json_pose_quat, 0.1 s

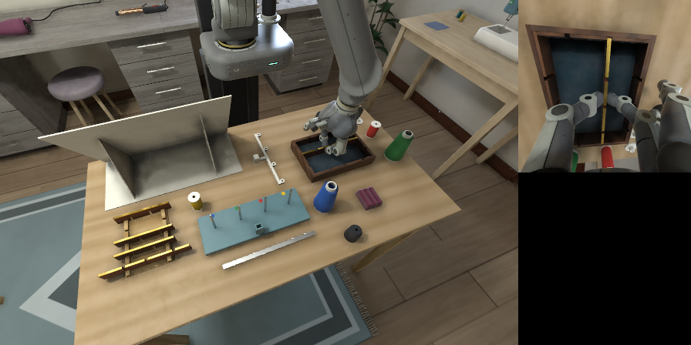R 430 196 840, -12 2 -99, -99 -4 12, 1, tips 0 -13 175, 30 98 176, 0 11 178, -30 98 176. Camera 855 -185 1418, -55 18 -81, 32 95 0
{"arm": {"position": [0.430, 0.196, 0.840], "rotation": [0.034, 0.718, -0.693, -0.048], "gripper": 0.001, "thumb": [0.000, -0.013, 0.175], "index": [0.030, 0.098, 0.176], "middle": [0.000, 0.011, 0.178], "ring": [-0.030, 0.098, 0.176]}}

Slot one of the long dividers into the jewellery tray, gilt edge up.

{"arm": {"position": [0.430, 0.196, 0.839], "gripper": 0.006, "thumb": [0.000, -0.016, 0.175], "middle": [0.000, 0.015, 0.178]}}
